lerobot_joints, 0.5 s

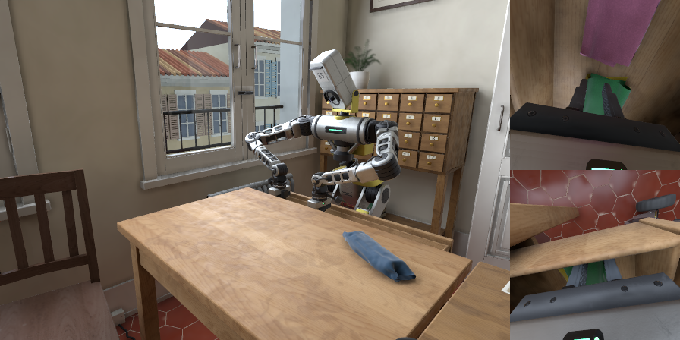R joints 68 46 -105 118 61 -71 -11, 322 -164 631, 0 0 -100, -100 0 0, 28. L joints 72 29 -109 112 64 -72 0, 326 79 631, 1 0 -100, 100 0 1, 28. Torso joints 274. Base. Camera 1414 860 1210, -65 -72 -24, -74 67 -1
{"right_j1.pos": 68.5, "right_j2.pos": 46.3, "right_j3.pos": -105.4, "right_j4.pos": 118.1, "right_j5.pos": 60.7, "right_j6.pos": -71.2, "right_j7.pos": -11.3, "right_grip.pos": 25, "left_j1.pos": 72.2, "left_j2.pos": 28.7, "left_j3.pos": -108.8, "left_j4.pos": 111.6, "left_j5.pos": 63.8, "left_j6.pos": -71.8, "left_j7.pos": 0.0, "left_grip.pos": 25, "t1.pos": 274.1, "forward.pos": 0.0, "left.pos": 0.0, "turn_left.pos": 0.0}

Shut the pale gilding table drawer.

{"right_j1.pos": 71.5, "right_j2.pos": 48.5, "right_j3.pos": -103.4, "right_j4.pos": 123.6, "right_j5.pos": 63.8, "right_j6.pos": -75.1, "right_j7.pos": -10.1, "right_grip.pos": 25, "left_j1.pos": 75.4, "left_j2.pos": 30.2, "left_j3.pos": -106.5, "left_j4.pos": 117.1, "left_j5.pos": 66.8, "left_j6.pos": -75.5, "left_j7.pos": 1.9, "left_grip.pos": 25, "t1.pos": 274.2, "forward.pos": 0.0, "left.pos": 0.0, "turn_left.pos": 0.0}
